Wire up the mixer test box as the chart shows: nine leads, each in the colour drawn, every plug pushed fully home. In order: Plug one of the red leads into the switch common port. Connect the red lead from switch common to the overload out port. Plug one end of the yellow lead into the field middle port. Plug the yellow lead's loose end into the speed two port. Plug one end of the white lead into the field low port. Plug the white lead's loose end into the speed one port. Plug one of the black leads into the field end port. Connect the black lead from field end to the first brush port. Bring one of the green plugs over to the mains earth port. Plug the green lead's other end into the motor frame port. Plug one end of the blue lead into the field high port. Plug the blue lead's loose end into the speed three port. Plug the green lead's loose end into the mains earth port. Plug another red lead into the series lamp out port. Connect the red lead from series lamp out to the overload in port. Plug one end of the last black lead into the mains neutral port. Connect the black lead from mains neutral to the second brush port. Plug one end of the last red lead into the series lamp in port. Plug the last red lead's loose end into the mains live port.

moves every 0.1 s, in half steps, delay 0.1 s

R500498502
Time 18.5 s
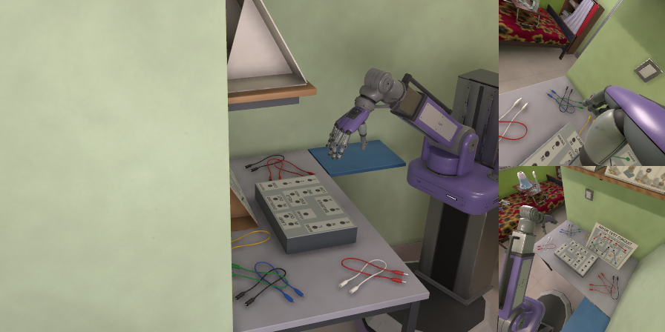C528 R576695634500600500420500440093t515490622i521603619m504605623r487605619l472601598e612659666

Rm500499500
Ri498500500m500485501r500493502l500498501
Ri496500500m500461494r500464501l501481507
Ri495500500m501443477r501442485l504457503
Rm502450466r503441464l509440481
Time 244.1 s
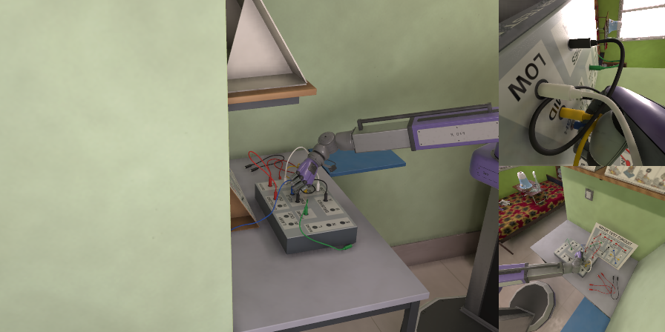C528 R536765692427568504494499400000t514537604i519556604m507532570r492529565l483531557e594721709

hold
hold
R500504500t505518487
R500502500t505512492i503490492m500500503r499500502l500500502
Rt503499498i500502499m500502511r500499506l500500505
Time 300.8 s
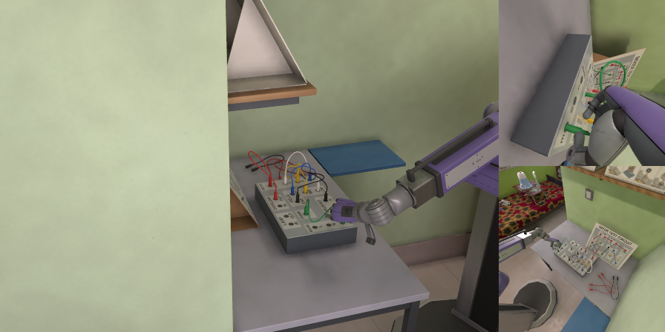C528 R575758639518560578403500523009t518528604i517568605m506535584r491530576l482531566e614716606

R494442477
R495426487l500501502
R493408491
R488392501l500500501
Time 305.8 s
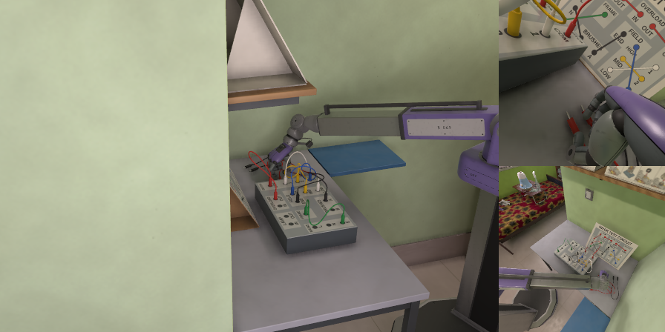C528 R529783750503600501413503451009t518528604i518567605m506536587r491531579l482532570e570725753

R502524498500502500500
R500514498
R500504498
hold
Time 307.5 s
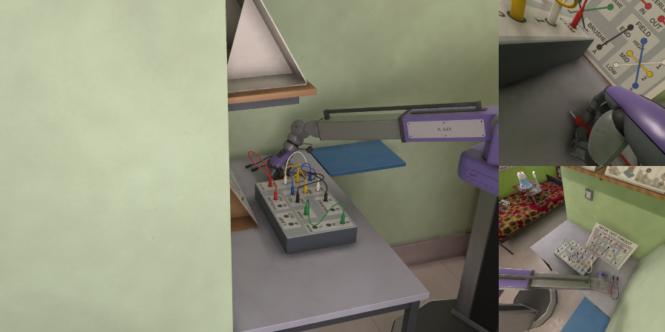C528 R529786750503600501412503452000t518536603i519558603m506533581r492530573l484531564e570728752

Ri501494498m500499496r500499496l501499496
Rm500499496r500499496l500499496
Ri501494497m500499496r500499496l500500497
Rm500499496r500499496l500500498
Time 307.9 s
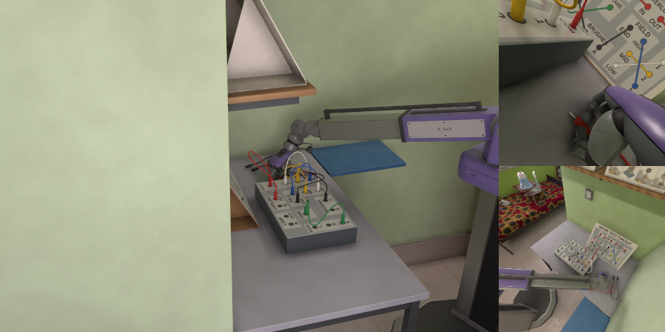C528 R529786750503600501412503452000t518536604i519558604m506532576r492529569l483530559e570728752

Rm500499496r500499496l500501498
hold
Rm500500498r500500497
R500496498t501509495i502490494m500501499r500501498l501500501
R500486498t502515490i503485489
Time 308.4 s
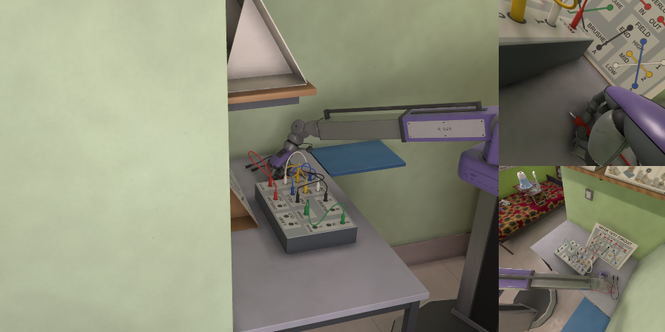C528 R529786750503600501412503452000t518537604i520558604m507531572r492528566l483531557e570728752

R500474500t502516489i502484488m500501499r500501498
R502460502t503518489i501484489
R502442504m500500499r500500497l500499500
R501426506t504518488i503485490
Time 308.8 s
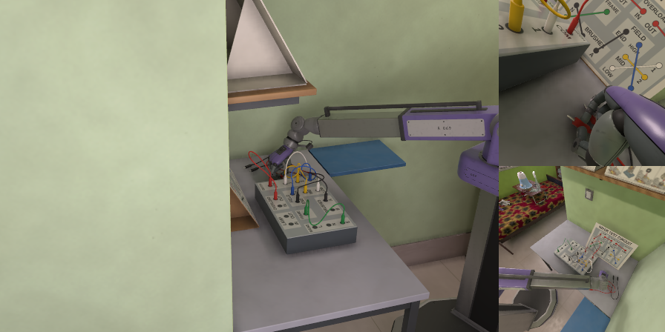C528 R529778751503600501412503452000t516537604i520556603m507532571r492529565l483531557e570722753

R501408510m500500499
R501398512
R501390510
R501390510
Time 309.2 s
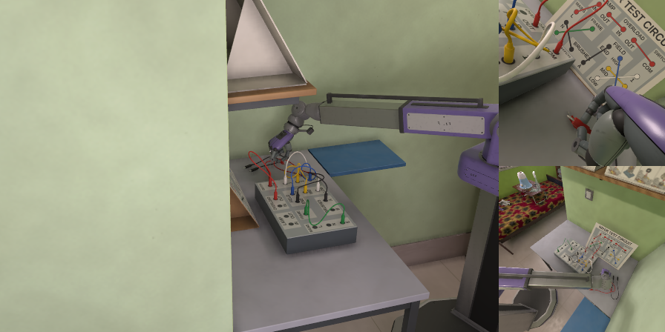C528 R529759753503600502412503452000t517537604i519556603m507532570r492529564l483530556e570704755

R501390510502500502500
R501388512506500503500
R503390510508502505500
R501390510508502505500
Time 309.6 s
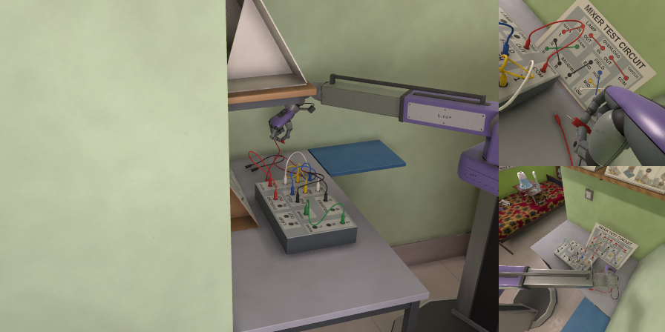C528 R529736756501600505412503453000t517537604i519556603m507532570r492529564l483530556e571684755

R503390510507502507500
R503390512509502507500
R503390512511504507500
R501390512513504509500t504518486i503485490l501501500
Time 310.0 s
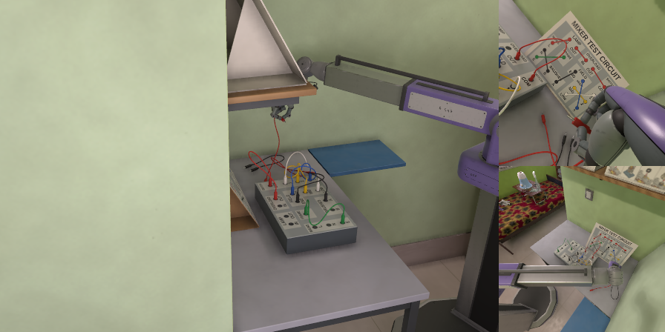C528 R529714759496599511411502454000t517537604i519556603m507532570r492529564l483530556e574665755

R503390512513504509500
R503390512513504509500
R503394512513504507500
R503404514511504507500
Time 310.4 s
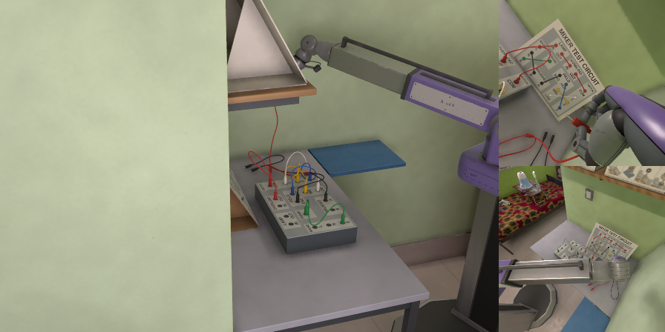C528 R529692762491597520410500457000t517538604i520556603m507532570r492529564l483531556e577647753

R501418514510502505500
R501436512
R501458508504500502500
hold
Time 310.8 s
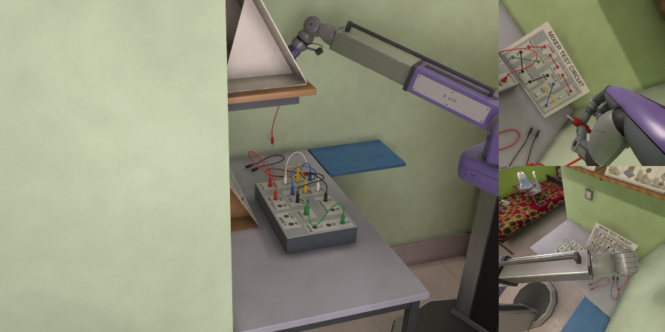C528 R528678765488596525409500458000t517538604i520556603m507532570r492529564l483531556e578636753

R502494500
hold
hold
hold
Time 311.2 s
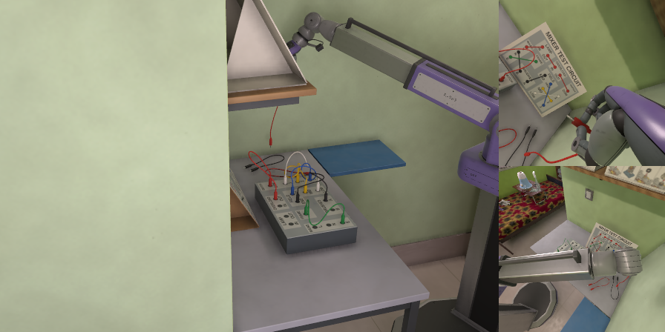C528 R529677765488596525409500458000t517538604i520556603m507532570r492529564l483531556e578635753

hold
R502500496
Rt505518485l500500501
hold
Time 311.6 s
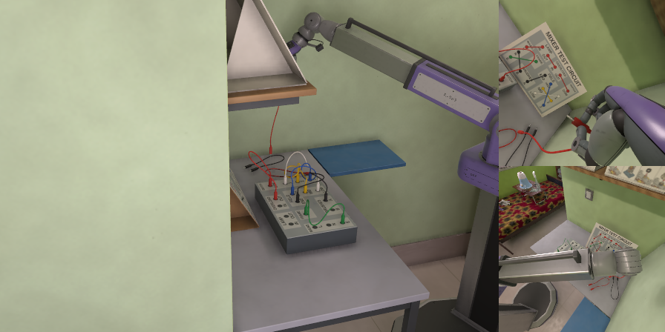C528 R529678765488596525409500458000t517538604i520556603m507532570r492529564l483531556e578636753

R500498498
hold
hold
hold
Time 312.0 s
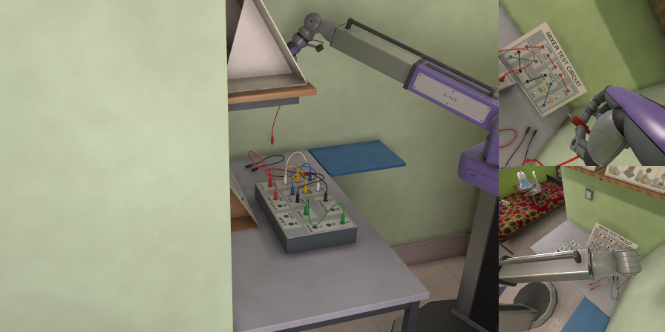C528 R528678765488596525409500458000t519537605i520556603m507532570r492529564l483531556e578636753

hold
hold
Rt502519485i502486491
hold
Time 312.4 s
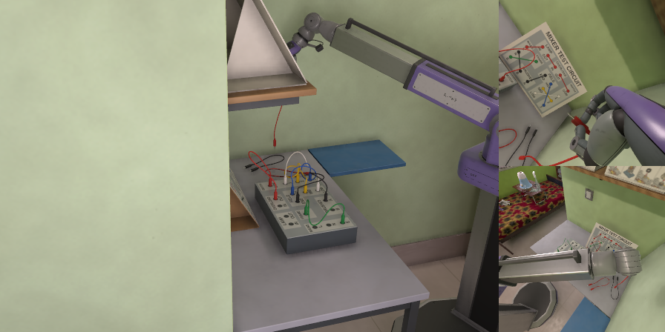C528 R528678765488596525409500458000t519537605i520556603m507532570r492529564l483531556e578636753

hold
hold
R488508485
R471520471502502500500
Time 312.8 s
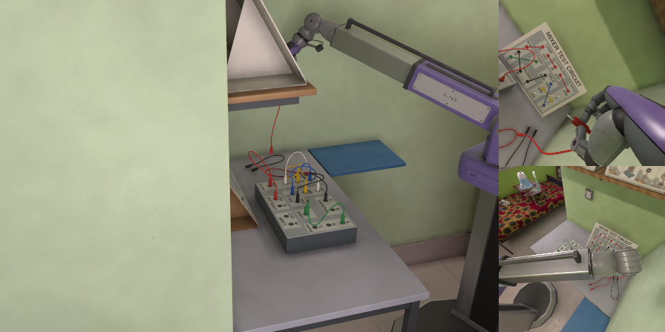C528 R528678765488596525409500458000t518538604i520556603m507532570r492529564l483531556e577636753

R457532453510504505500
R450536440523506510500
R453536429539508516500
R460530419550510519500
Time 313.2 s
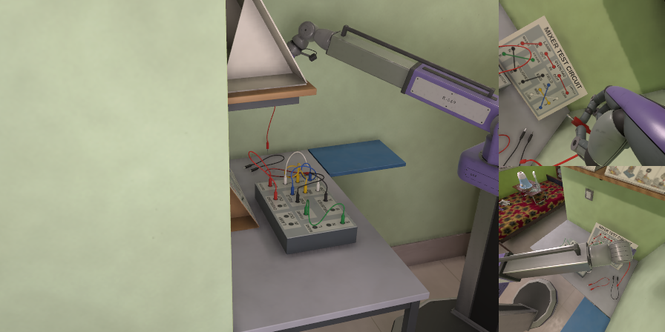C528 R519685756485592535408500461000t518538604i520556603m507532570r492529564l483531556e571645736

R471520413556512522500
R480510405556512522500
R487486396548510517500
R491466391537508512500
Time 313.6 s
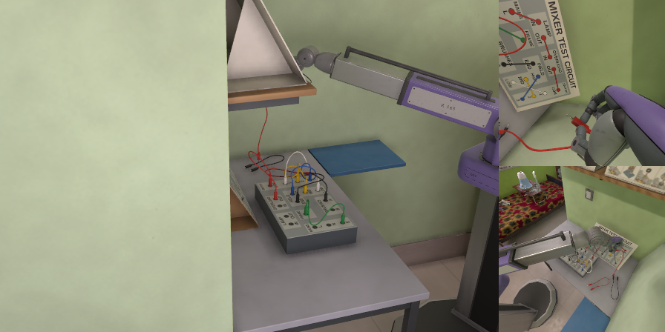C528 R512687737478568570405500469000t518538604i520556603m507532570r492529564l483531556e573655705

R491444393521504508500
R492428401
R492424403502500500500
R492434401t504519484i502486491
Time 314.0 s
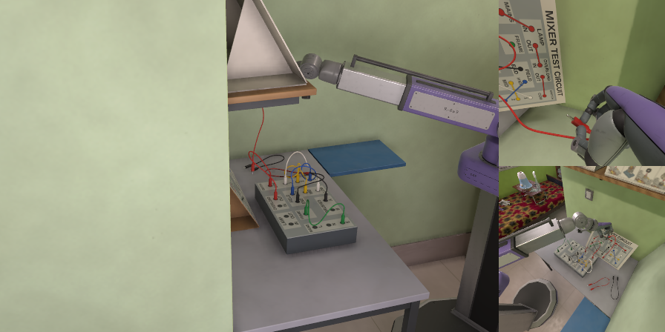C528 R510674716477560576404500471000t518538604i520556603m507532570r492529564l483531556e572647684

R489454390
R490478386
R490510386
R489540390
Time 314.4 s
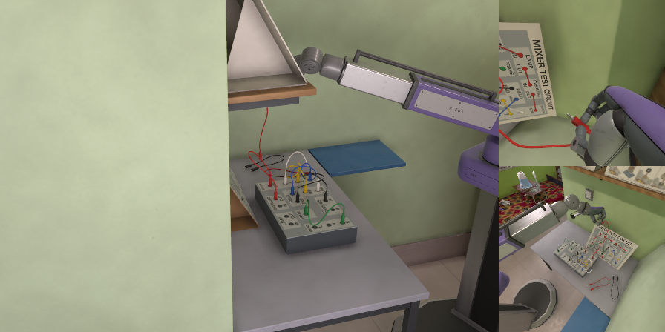C528 R508668696477560577404500471000t518538604i520556603m507532570r492529564l483531556e570643664

R490562398
R492572403
R492568403
R491558396
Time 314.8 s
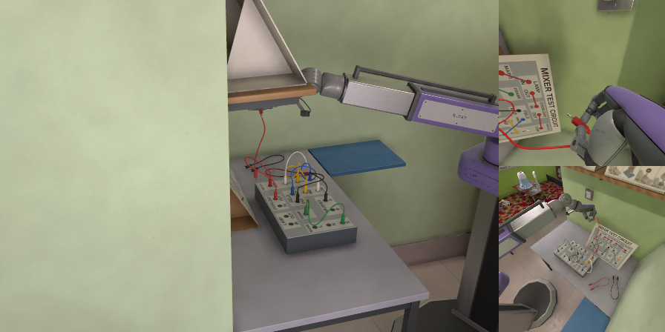C528 R506681675477560577404500471000t518538604i520556603m507532570r492529564l483531556e568655646

R491538389
R490518382
R490504380
R488500380
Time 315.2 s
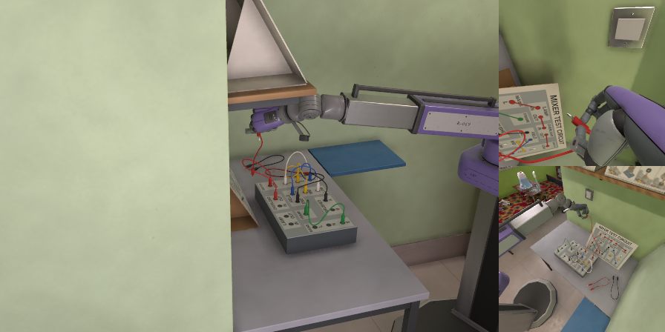C528 R503688649477560577404500471000t519538605i520556603m507532570r492529564l483531556e565659626

R488498380
R488498380
R490500380
R490508384
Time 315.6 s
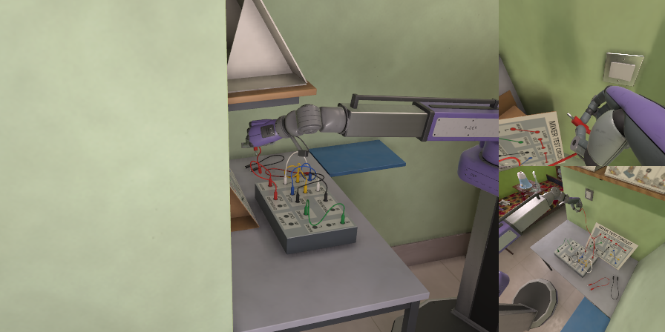C528 R501689627477560577404500471000t519538605i520556603m507532570r492529564l483531556e562659604

R495540409t503519483i502487492
R500576438
R512600483
R522602522
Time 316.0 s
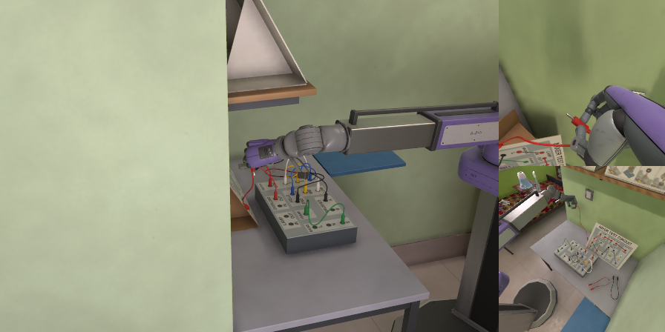C528 R500700609477560577404500471000t519538604i520556603m507532570r492529564l483531556e561671592

R536590558
R544574579
R551558594
R554550600
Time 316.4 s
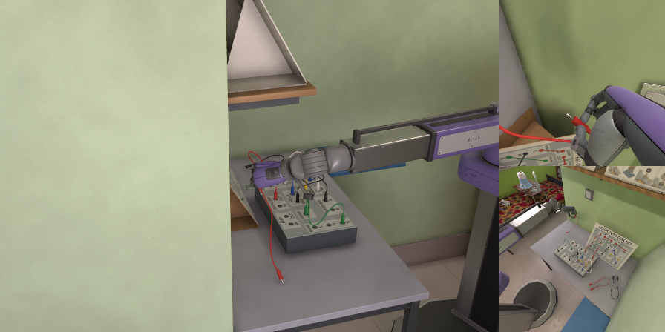C528 R509719624476560577404500471000t519538604i520556603m507532570r492529564l483531556e570685605

R554546600
R554550600
R552556596
R549566590
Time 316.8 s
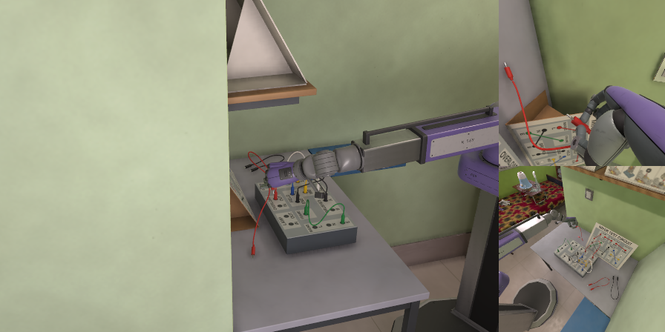C528 R519730644476560576404500471000t518538604i520557604m507532570r492529564l483531556e581694623

R544578579
R539586570
R529590551
R520588536
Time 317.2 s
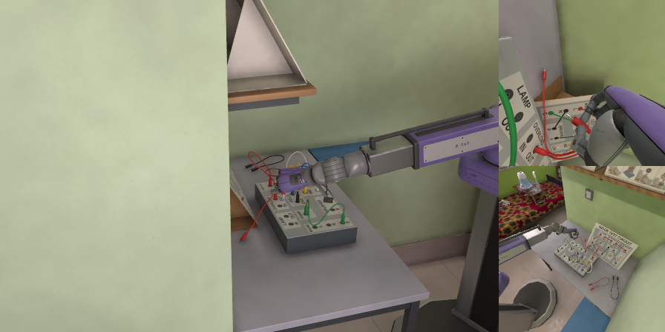C528 R527747658476560576404500471000t518538604i520557604m507532570r492529564l483531556e589709635

R512574519
R505558509
R502532500
hold
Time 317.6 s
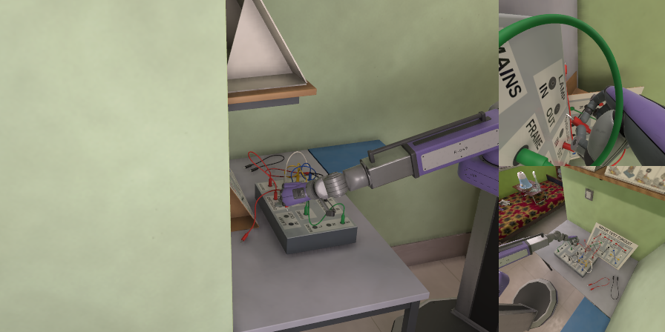C528 R528759661477560577404500471000t518538604i520557604m507532570r492529564l483531556e590719637

hold
hold
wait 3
R500498504
hold
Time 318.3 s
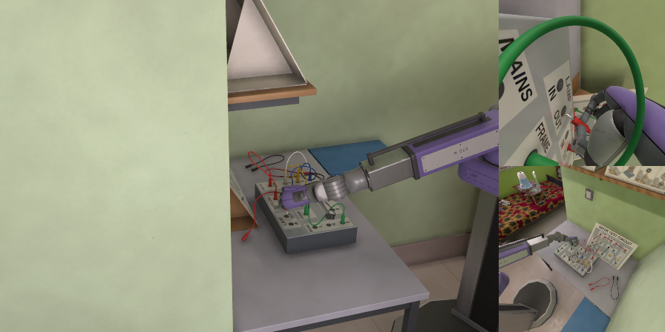C528 R529760661477560576404500471000t518538604i520557604m507532570r492529564l483531556e590719637

hold
hold
R496502500
R492504497
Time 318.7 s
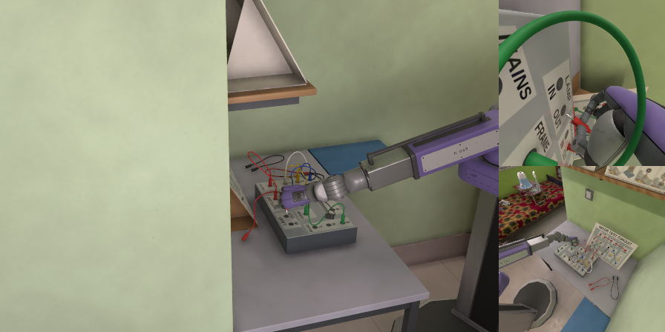C528 R528760661477560576404500471000t518538604i520557604m507532570r492529564l483531556e589719637

R494506497t504519482i502486492
R498506500
R502506502
R502508500i503487493
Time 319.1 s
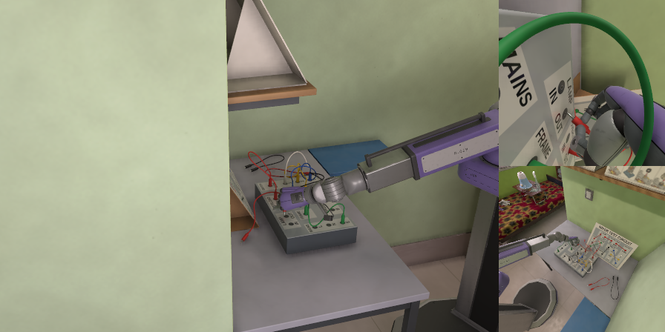C528 R527762661477560576404500471000t520538605i519557604m507532570r492529564l483531556e588721637

R502504496
R503502492
R505500490
R505500490
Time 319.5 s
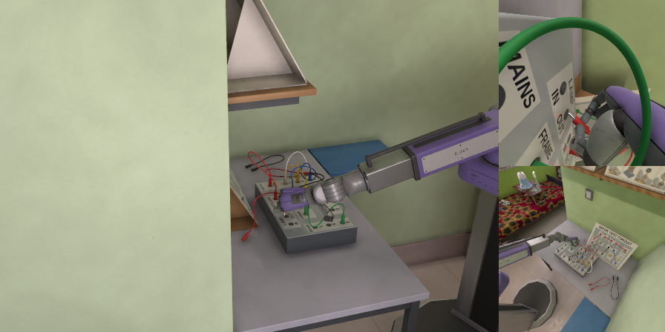C528 R528762660477560576404500471000t521538604i519557604m507532570r492529564l483531556e589721636

R505500490
R505502488
R505502490
R505502490
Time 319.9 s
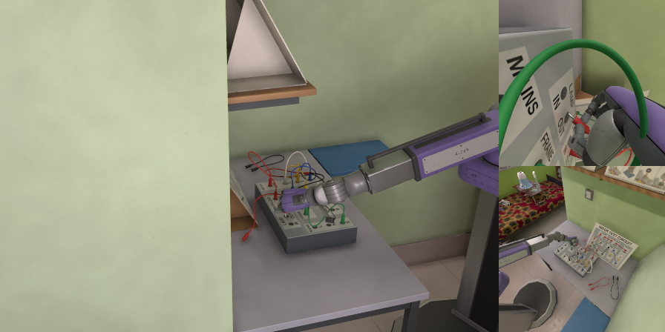C528 R528762658477560576404500471000t521538604i519557604m507532570r492529564l483531556e589721635

R505502490
R505504488
hold
hold
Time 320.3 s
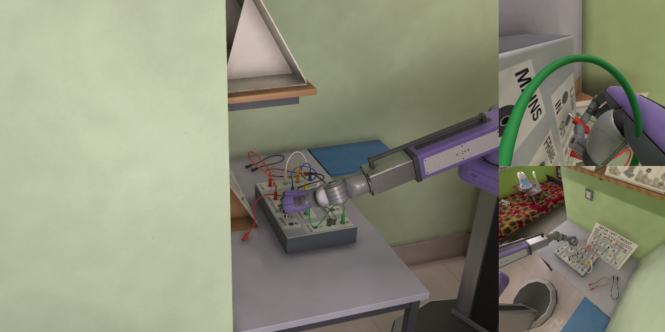C528 R529762656477560576404500471000t521538604i519557604m507532570r492529564l483531556e590721633

Rt500519482i503486492
hold
hold
R500496500
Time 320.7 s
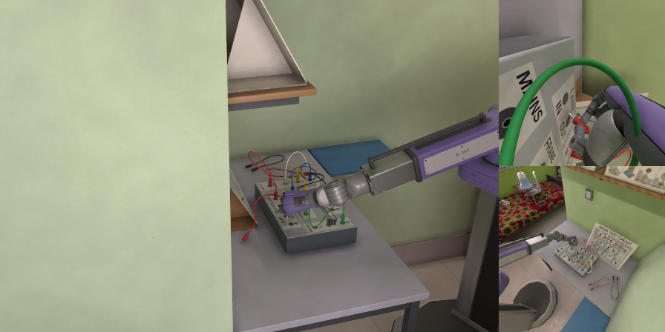C528 R529762656477560576404500471000t521538604i519557604m507532570r492529564l483531556e590721633

R500490500
R502488502
R502486502
R501488510
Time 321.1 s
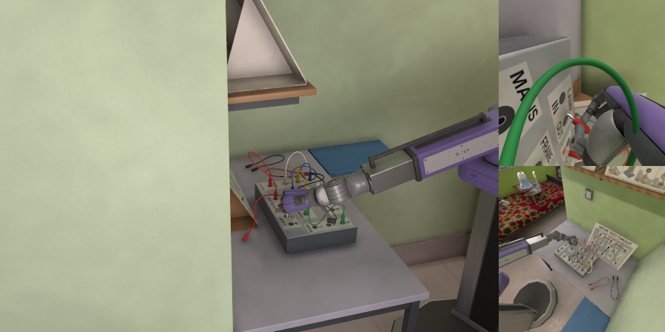C528 R529760656477560576404500471000t521538604i519557604m507532570r492529564l483531556e590719633

R500492516
R500496522
R500496520
R501498514t499519482
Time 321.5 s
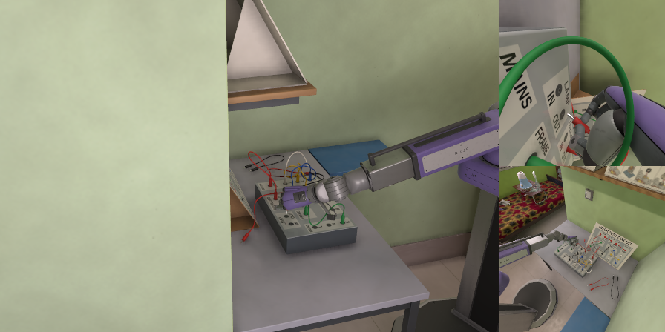C528 R529759660477560576404500471000t521538604i519557604m507532570r492529564l483531556e590719636

R501498506
hold
hold
R500500500
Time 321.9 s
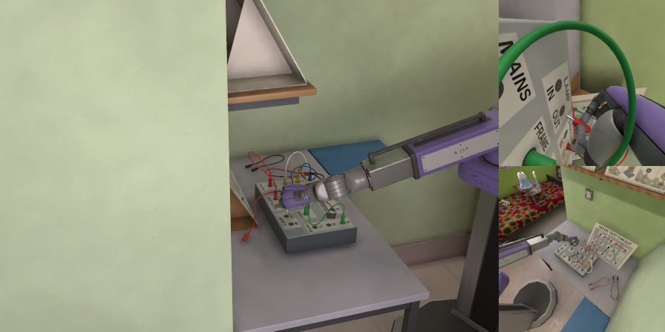C528 R529759660477560576404500471000t519538604i519557604m507532570r492529564l483531556e590719637

R496504500
R492508497
R494510497
R500508500
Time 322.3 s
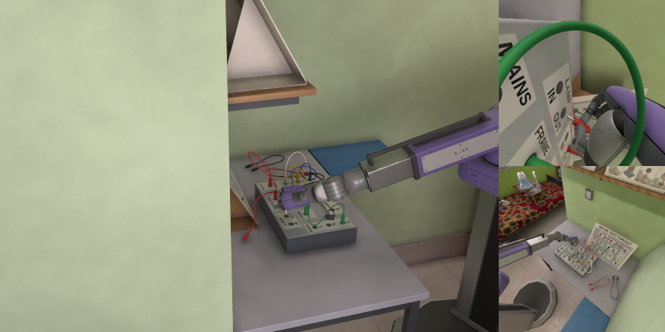C528 R528761660477560576404500471000t519538604i519557604m507532570r492529564l483531556e589720636

R502508502
R502508500
R502504498
R503502494
